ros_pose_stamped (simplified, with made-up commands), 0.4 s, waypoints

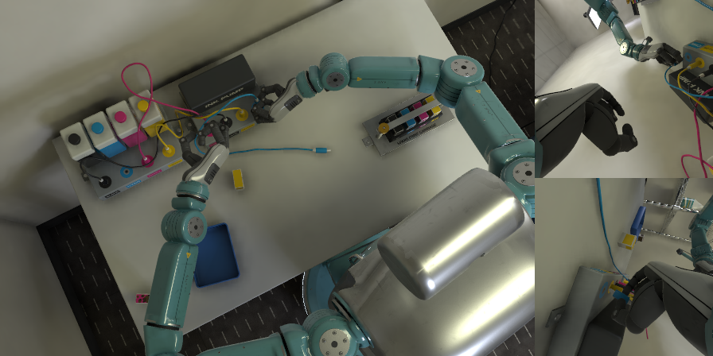R 608 41 81, 74 44 -51, -51 86 0, 2, tips 19 34 106, 18 57 107, 7 46 62. L 575 202 279, 95 -18 -26, 14 97 -18, 10, tips 17 -29 106, 17 -65 108, 7 -43 74. Base. Camera 227 271 1407, 15 -11 -98, -59 -81 0
right_pose: {position: {x: 0.6077, y: 0.0414, z: 0.0807}, orientation: {x: -0.232, y: 0.837, z: 0.132, w: 0.477}}
right_gripper: {position: 0.0022}
right_thumb: {thumb_x: 0.0190, thumb_y: 0.0343, thumb_z: 0.1061}
right_index: {index_x: 0.0185, index_y: 0.0574, index_z: 0.1071}
right_middle: {middle_x: 0.0065, middle_y: 0.0455, middle_z: 0.0624}
left_pose: {position: {x: 0.5755, y: 0.2021, z: 0.2793}, orientation: {x: 0.003, y: 0.795, z: -0.113, w: 0.596}}
left_gripper: {position: 0.0100}
left_thumb: {thumb_x: 0.0174, thumb_y: -0.0290, thumb_z: 0.1065}
left_index: {index_x: 0.0174, index_y: -0.0649, index_z: 0.1080}
left_middle: {middle_x: 0.0066, middle_y: -0.0432, middle_z: 0.0738}
base: {forward: 0.0000, left: 0.0000, turn_left: 0.000}

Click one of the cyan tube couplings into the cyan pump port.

right_pose: {position: {x: 0.6082, y: 0.0428, z: 0.0824}, orientation: {x: -0.225, y: 0.795, z: 0.143, w: 0.544}}
right_gripper: {position: 0.0005}
right_thumb: {thumb_x: 0.0203, thumb_y: 0.0422, thumb_z: 0.1026}
right_index: {index_x: 0.0194, index_y: 0.0503, index_z: 0.1031}
right_middle: {middle_x: 0.0065, middle_y: 0.0455, middle_z: 0.0626}
left_pose: {position: {x: 0.5754, y: 0.2023, z: 0.2796}, orientation: {x: 0.003, y: 0.795, z: -0.113, w: 0.596}}
left_gripper: {position: 0.0103}
left_thumb: {thumb_x: 0.0168, thumb_y: -0.0284, thumb_z: 0.1065}
left_index: {index_x: 0.0173, index_y: -0.0647, index_z: 0.1080}
left_middle: {middle_x: 0.0066, middle_y: -0.0436, middle_z: 0.0735}
base: {forward: 0.0002, left: 0.0000, turn_left: 0.000}
